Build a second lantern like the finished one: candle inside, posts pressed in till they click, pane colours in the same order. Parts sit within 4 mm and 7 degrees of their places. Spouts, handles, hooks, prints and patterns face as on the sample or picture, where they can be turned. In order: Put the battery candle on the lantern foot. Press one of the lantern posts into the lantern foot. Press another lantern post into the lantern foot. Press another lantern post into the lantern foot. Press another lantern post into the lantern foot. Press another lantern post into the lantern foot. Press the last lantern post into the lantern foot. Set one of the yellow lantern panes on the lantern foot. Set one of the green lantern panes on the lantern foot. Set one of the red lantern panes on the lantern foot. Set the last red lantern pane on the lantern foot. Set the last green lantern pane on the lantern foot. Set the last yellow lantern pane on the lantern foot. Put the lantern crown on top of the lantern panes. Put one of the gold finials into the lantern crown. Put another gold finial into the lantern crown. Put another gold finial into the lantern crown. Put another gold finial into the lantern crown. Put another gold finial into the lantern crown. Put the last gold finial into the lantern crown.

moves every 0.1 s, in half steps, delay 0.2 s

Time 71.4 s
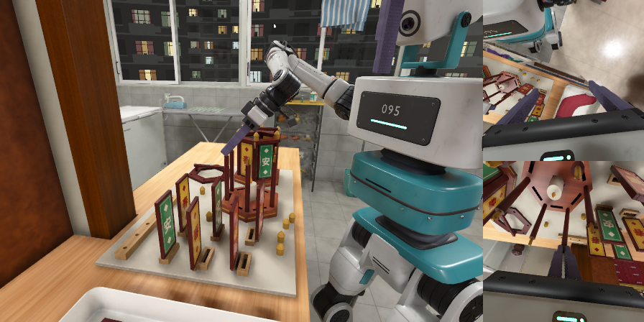C520 R488557426437577512481500402006e535485491 L558500329500600500530500404128e617462293

hold
hold
R499512502
R499524502
R499528502
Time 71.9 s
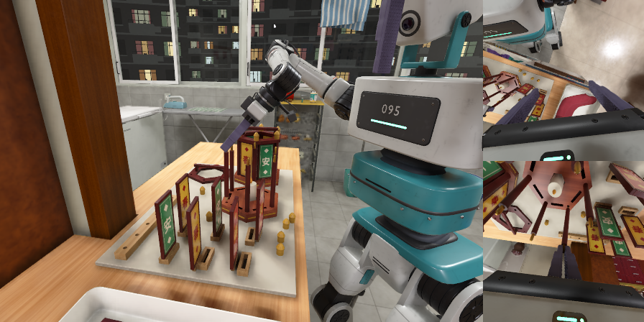C520 R488556426437577512481500402006e535485491 L558500329500600500530500404128e617462293

R498526499
R498524499e494504495
R496522500e496502495
hold
hold
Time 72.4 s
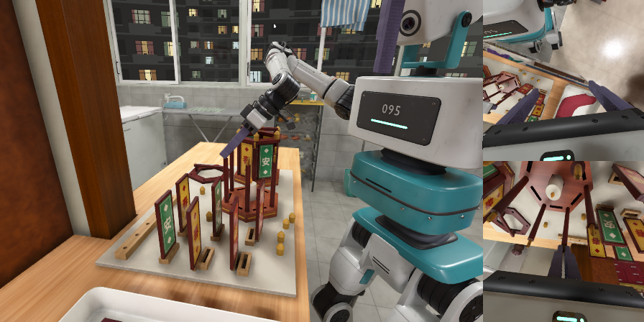C520 R487560426436576512481500402006e533486490 L558500329499600500530500404128e617462293

R500522504
hold
hold
R500526504
R498530504
R498530504
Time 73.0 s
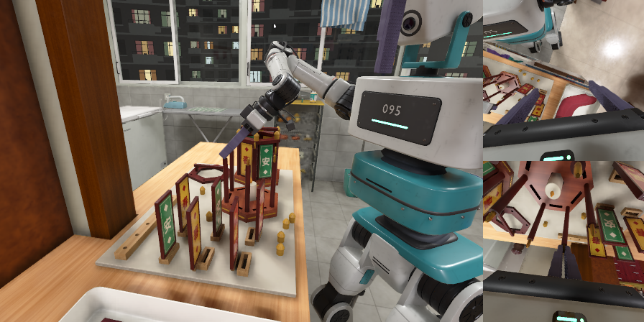C520 R487560426435575512481500402006e533486489 L558500329499600500530500404128e617462293

hold
hold
R501518503
R504506502
R501502503
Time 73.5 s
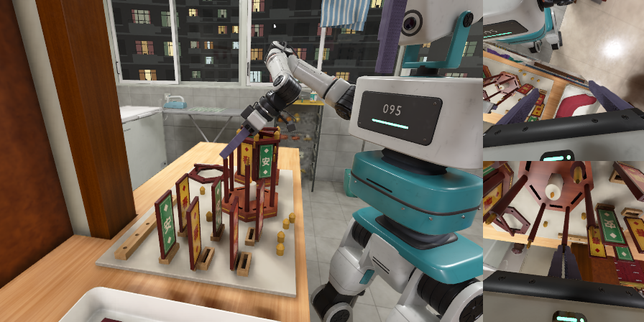C520 R487561426435575512481500402006e533486489 L559500329499600500530500404128e617462293

R502498501
hold
hold
R500500500
R500500500500500500525
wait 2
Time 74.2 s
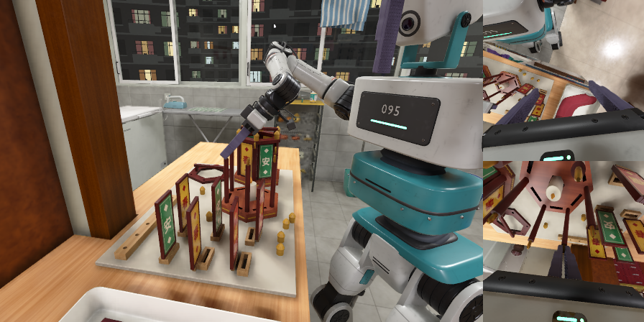C520 R488561426437577512481500402006e534486490 L558500329500600500530500404128e617462293

hold
hold
hold
R502500501
R504488500
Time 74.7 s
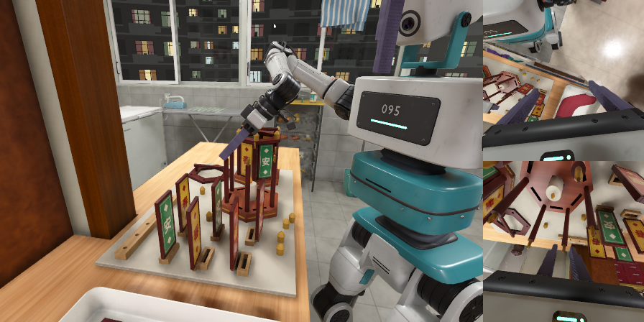C520 R488561426437577512481500402031e534486490 L558500329500600500530500404128e617462293

R507474499498502499500
R508464497495510497500
R507464495492520494507
R499468488488528492500
R489474481487532491500
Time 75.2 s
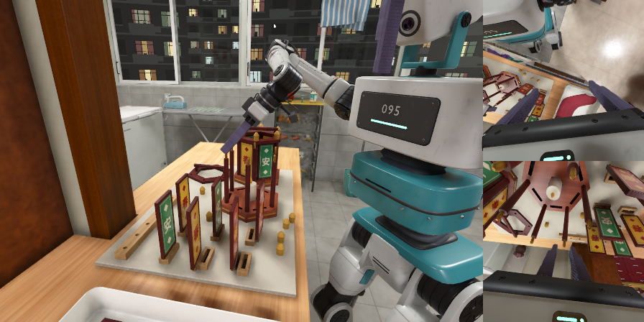C520 R489554426440578514474497404031e535483489 L558500329500600500530500404128e617462293

R482482478487532491500
R479488476487532491500e489488461
R476494477487532491500
R474496476487532491500
R472500475487532491500
